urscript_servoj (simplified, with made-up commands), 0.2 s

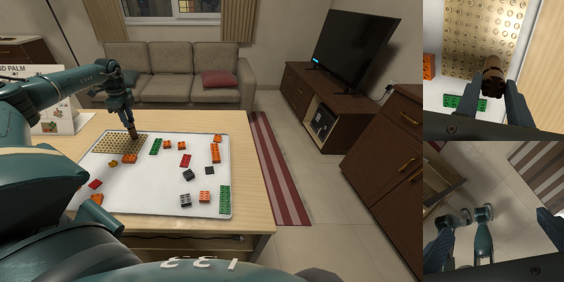R joints -21 134 30 112 -51 77 -143, 391 -279 273, 0 0 -100, 0 -100 0, 110. L joints 88 77 -94 60 -87 85 -81, 422 629 97, 1 -1 -100, 90 43 0, 30. Torso joints 359. Base. Head 31 41. Camera 102 43 495, 65 39 -66, 51 -86 0
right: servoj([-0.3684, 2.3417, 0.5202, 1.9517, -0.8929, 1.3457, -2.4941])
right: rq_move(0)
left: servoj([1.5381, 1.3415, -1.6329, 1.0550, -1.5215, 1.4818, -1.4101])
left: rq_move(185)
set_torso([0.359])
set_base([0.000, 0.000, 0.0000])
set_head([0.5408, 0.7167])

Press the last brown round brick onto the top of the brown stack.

left: servoj([1.5236, 1.3424, -1.6357, 1.0545, -1.5170, 1.4626, -1.4148])
left: rq_move(254)
set_base([0.000, 0.000, 0.0002])
set_head([0.5390, 0.7166])
